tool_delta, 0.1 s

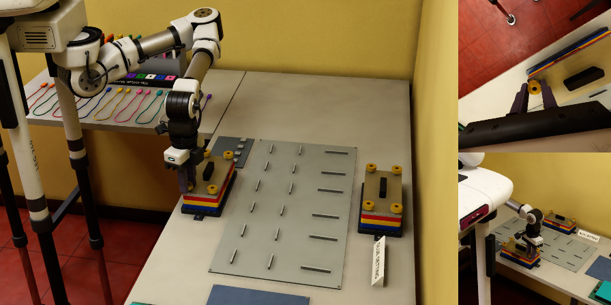R -136 854 1287, 0 100 0, 51 0 86, 24. Base. Camera 929, -2 51 86, 100 4 0

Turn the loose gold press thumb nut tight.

R501500500500500559476 B500500500
